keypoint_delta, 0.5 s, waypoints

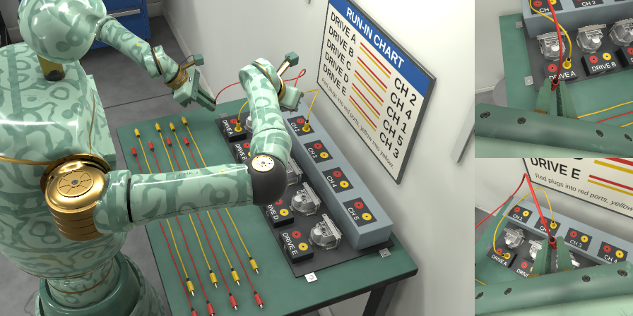R 138 823 1002, 43 75 50, 83 -10 -55, 11. L -74 945 1155, 67 74 6, -6 13 -99, 11. Base. Camera 1052, 0 71 70, 100 0 0

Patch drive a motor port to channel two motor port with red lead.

R497588548531466518510472527 L492525500528468515522475493 B500500500
